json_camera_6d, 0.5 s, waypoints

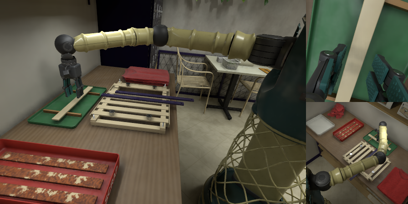R -398 -48 818, -8 87 49, -99 -12 4, 44. Base. Camera 457, 8 -87 -49
{"arm": {"position": [-0.398, -0.048, 0.818], "rotation": [-0.095, 0.481, -0.871, -0.992, -0.115, 0.044], "gripper": 0.044}, "base": [0.000, 0.000, 0.000]}

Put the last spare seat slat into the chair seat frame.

{"arm": {"position": [-0.399, -0.044, 0.822], "rotation": [-0.094, 0.483, -0.871, -0.992, -0.116, 0.043], "gripper": 0.044}, "base": [0.000, 0.000, 0.000]}
